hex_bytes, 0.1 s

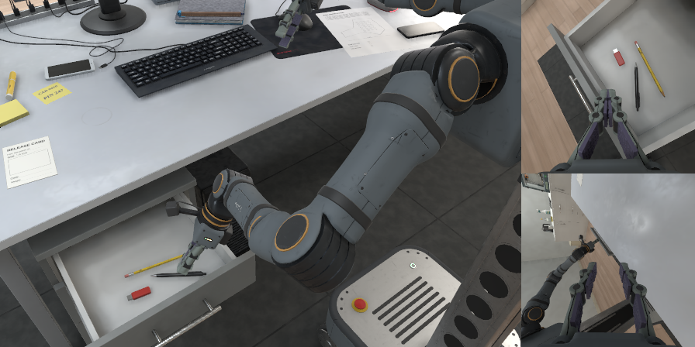R 61 578 1089, -44 55 -71, 21 83 52, 40. L -166 854 576, -49 84 -23, -6 23 97, 0. Camera 974, 0 70 71, 100 0 0

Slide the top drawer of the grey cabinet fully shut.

7FB7FF8018008008009F875E72681A7E38C581BFFF
